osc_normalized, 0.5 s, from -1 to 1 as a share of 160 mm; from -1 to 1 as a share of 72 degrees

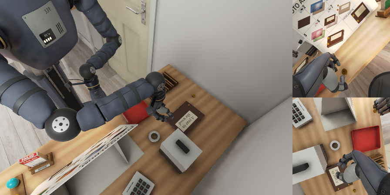R 624 -5 131, 75 13 -64, -64 -10 -77, 18, tips 15 30 125, 24 63 126, 7 64 125, -10 40 66, -21 39 59. L 271 -56 24, 0 0 -100, -78 63 0, 20, tips 16 -23 106, 17 -72 107, 6 -43 74, -10 -40 66, -22 -39 59. Base. Camera 640 -339 743, -20 53 -82, 92 40 3

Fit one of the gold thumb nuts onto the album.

[0.000, 0.000, 0.000, 0.000, 0.000, 0.000, 0.62, 0.000, 0.000, 0.000, 0.000, 0.000, 0.000, 0.000, 0.000, 0.000, 0.000, 0.000, 0.000, 0.000, 0.000, 0.000, 0.011, 0.001, -0.136, 0.000, 0.000, 0.000, 0.58, 0.000, 0.000, 0.000, 0.000, 0.000, 0.000, 0.000, 0.000, 0.000, 0.000, 0.000, 0.000, 0.000, 0.000, 0.000, 0.000, 0.000, 0.000]
